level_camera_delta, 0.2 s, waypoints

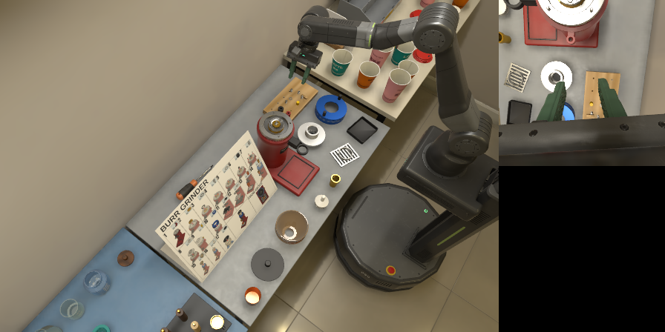R 211 1103 962, -13 96 -24, -87 0 50, 41. Base. Camera 1450, 3 88 47, 100 -3 0

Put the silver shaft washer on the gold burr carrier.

R504497517501500500487 B500499500
